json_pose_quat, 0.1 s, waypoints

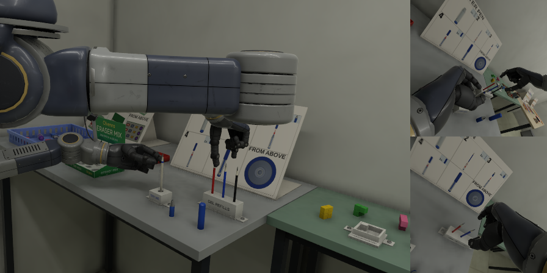R 608 -143 1008, 11 0 -99, 99 1 11, 37, tips 15 11 125, 16 83 126, 6 44 75, -10 40 66, -21 39 59. L 527 25 971, 12 -99 -9, -99 -13 7, 7, tips 15 -31 124, 15 -62 125, 6 -43 74, -10 -40 66, -21 -39 59. Base. Camera -84 -656 1248, 75 63 -22, 66 -75 8
{"right": {"position": [0.608, -0.143, 1.008], "rotation": [0.039, 0.702, 0.710, 0.039], "gripper": 0.037, "thumb": [0.015, 0.011, 0.125], "index": [0.016, 0.083, 0.126], "middle": [0.006, 0.044, 0.075], "ring": [-0.010, 0.040, 0.066], "little": [-0.021, 0.039, 0.059]}, "left": {"position": [0.527, 0.025, 0.971], "rotation": [0.465, 0.569, -0.469, 0.491], "gripper": 0.007, "thumb": [0.015, -0.031, 0.124], "index": [0.015, -0.062, 0.125], "middle": [0.006, -0.043, 0.074], "ring": [-0.010, -0.040, 0.066], "little": [-0.021, -0.039, 0.059]}, "base": [0.000, 0.000, 0.000]}

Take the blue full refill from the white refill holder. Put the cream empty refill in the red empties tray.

{"right": {"position": [0.608, -0.142, 1.004], "rotation": [0.040, 0.702, 0.710, 0.040], "gripper": 0.024, "thumb": [0.015, 0.020, 0.125], "index": [0.015, 0.072, 0.126], "middle": [0.006, 0.043, 0.074]}, "left": {"position": [0.527, 0.023, 0.971], "rotation": [0.463, 0.571, -0.470, 0.489], "gripper": 0.009, "thumb": [0.015, -0.030, 0.124], "index": [0.015, -0.064, 0.125], "ring": [-0.010, -0.040, 0.065], "little": [-0.021, -0.039, 0.060]}, "base": [0.000, 0.000, 0.001]}
